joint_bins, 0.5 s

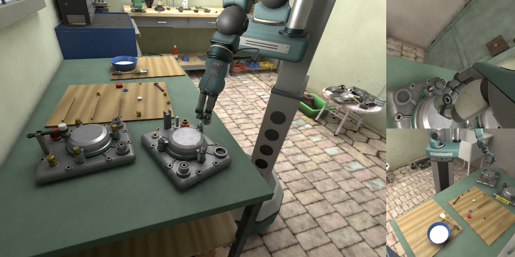R joints -89 36 122 -16 -8, 58 510 958, 9 1 -100, -10 99 0, 19, tips 16 29 124, 25 64 126, 6 63 125. Torso joints 747. Base. Camera -133 946 1251, 38 -71 -59, -86 -50 6

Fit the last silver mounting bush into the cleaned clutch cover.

111 160 120 104 130 11 128 128 128 128 128 128 128 128 128 128 128 128 128
